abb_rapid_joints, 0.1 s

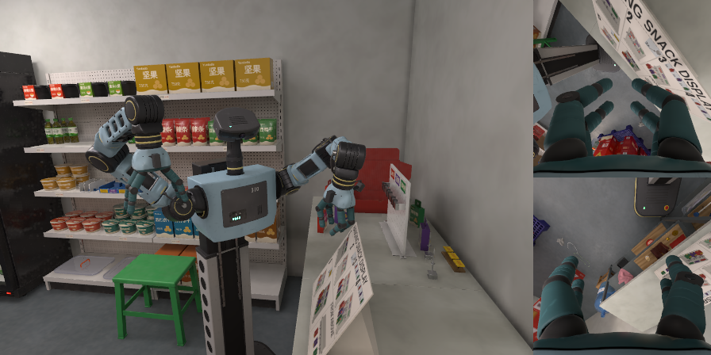R joints 19 137 11 98 -37 111 104, 302 -366 462, 0 0 -100, 0 100 0, 112, tips 19 -66 131, 19 66 131, -19 66 131, -19 -66 131. L joints 126 9 -115 58 -40 106 43, 481 67 333, -26 0 -97, 97 -2 -26, 24, tips 19 20 131, 19 -20 131, -19 -20 131, -19 20 131. Torso joints 704. Base. Camera 1069 -565 701, -80 55 -25, 58 82 -4
T_ROB_R: MoveAbsJ [19.5,137.4,11.2,97.8,-36.8,110.7,104.4], vmax, fine, tool0;
T_ROB_R: g_MoveTo 111.7;
T_ROB_R: Set_thumb [18.6,-65.8,131.2];
T_ROB_R: Set_index [18.6,65.7,131.2];
T_ROB_R: Set_middle [-18.6,65.7,131.2];
T_ROB_R: Set_ring [-18.6,-65.7,131.2];
T_ROB_L: MoveAbsJ [126.0,9.3,-115.4,58.1,-40.4,105.9,43.1], vmax, fine, tool0;
T_ROB_L: g_MoveTo 24.3;
T_ROB_L: Set_thumb [18.6,20.1,131.1];
T_ROB_L: Set_index [18.6,-20.3,130.8];
T_ROB_L: Set_middle [-18.6,-20.0,130.7];
T_ROB_L: Set_ring [-18.6,20.4,130.8];
Set_torso [703.9];
Set_base [0.0,0.0,0.0];

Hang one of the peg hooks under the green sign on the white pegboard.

T_ROB_R: MoveAbsJ [19.5,137.5,11.3,97.9,-36.7,110.6,104.6], vmax, fine, tool0;
T_ROB_L: MoveAbsJ [127.5,16.8,-116.2,65.7,-43.4,104.7,38.9], vmax, fine, tool0;
T_ROB_L: g_MoveTo 24.8;
T_ROB_L: Set_thumb [18.6,20.7,131.2];
T_ROB_L: Set_index [18.6,-20.7,130.9];
T_ROB_L: Set_middle [-18.6,-20.1,130.8];
T_ROB_L: Set_ring [-18.6,20.3,130.7];
